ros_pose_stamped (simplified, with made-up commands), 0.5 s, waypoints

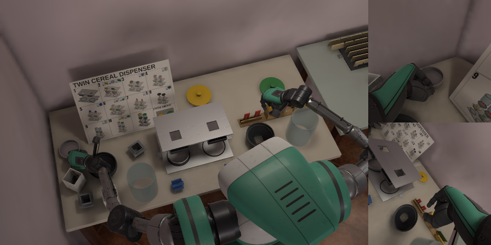R 464 -230 1011, -1 0 -100, 91 42 -1, 7, tips 15 31 124, 15 63 126, 7 44 74, -10 41 66, -22 39 59. L 629 545 776, 65 -4 -76, -22 -97 -13, 0, tips 15 -40 124, 17 -52 125, 6 -44 71, -10 -40 63, -21 -40 57. Base. Camera -319 304 2464, 49 -12 -86, -27 -96 -2
right_pose: {position: {x: 0.4643, y: -0.2297, z: 1.0110}, orientation: {x: -0.536, y: -0.844, z: 0.004, w: 0.003}}
right_gripper: {position: 0.0069}
right_thumb: {thumb_x: 0.0152, thumb_y: 0.0314, thumb_z: 0.1238}
right_index: {index_x: 0.0155, index_y: 0.0629, index_z: 0.1257}
right_middle: {middle_x: 0.0066, middle_y: 0.0437, middle_z: 0.0738}
right_ring: {ring_x: -0.0101, ring_y: 0.0406, ring_z: 0.0656}
right_little: {little_x: -0.0217, little_y: 0.0389, little_z: 0.0593}
left_pose: {position: {x: 0.6292, y: 0.5453, z: 0.7764}, orientation: {x: -0.930, y: 0.127, z: -0.345, w: 0.026}}
left_gripper: {position: 0.0000}
left_thumb: {thumb_x: 0.0150, thumb_y: -0.0404, thumb_z: 0.1237}
left_index: {index_x: 0.0166, index_y: -0.0517, index_z: 0.1254}
left_middle: {middle_x: 0.0063, middle_y: -0.0437, middle_z: 0.0708}
left_ring: {ring_x: -0.0098, ring_y: -0.0402, ring_z: 0.0628}
left_little: {little_x: -0.0212, little_y: -0.0396, little_z: 0.0565}
base: {forward: 0.0000, left: 0.0000, turn_left: 0.000}

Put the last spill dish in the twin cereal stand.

right_pose: {position: {x: 0.4641, y: -0.2297, z: 1.0111}, orientation: {x: -0.536, y: -0.844, z: 0.004, w: 0.003}}
right_gripper: {position: 0.0074}
right_thumb: {thumb_x: 0.0152, thumb_y: 0.0313, thumb_z: 0.1239}
right_index: {index_x: 0.0156, index_y: 0.0630, index_z: 0.1251}
right_middle: {middle_x: 0.0065, middle_y: 0.0437, middle_z: 0.0733}
right_ring: {ring_x: -0.0101, ring_y: 0.0406, ring_z: 0.0652}
right_little: {little_x: -0.0214, little_y: 0.0389, little_z: 0.0594}
left_pose: {position: {x: 0.6294, y: 0.5452, z: 0.7871}, orientation: {x: -0.930, y: 0.127, z: -0.345, w: 0.026}}
left_gripper: {position: 0.0001}
left_thumb: {thumb_x: 0.0183, thumb_y: -0.0631, thumb_z: 0.1134}
left_index: {index_x: 0.0219, index_y: -0.0274, index_z: 0.1135}
left_middle: {middle_x: 0.0063, middle_y: -0.0438, middle_z: 0.0648}
left_ring: {ring_x: -0.0097, ring_y: -0.0412, ring_z: 0.0572}
left_little: {little_x: -0.0210, little_y: -0.0406, little_z: 0.0525}
